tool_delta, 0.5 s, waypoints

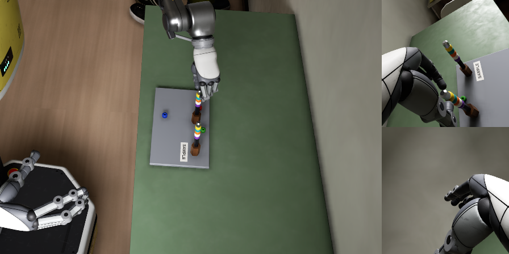R -165 886 532, 63 -7 77, 77 4 -63, 104, tips 9 -10 133, 25 112 135, 7 113 135, -11 113 131. L 138 1293 1082, -1 100 1, -33 -1 94, 12, tips 16 -31 122, 18 -71 123, 7 -47 80, -11 -44 71. Base. Camera 1444, 7 80 59, 100 -9 0

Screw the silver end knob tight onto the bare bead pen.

R500499500500500500500 L501500500502500428499t500499500i500500500m500500500r500500499 B500500500
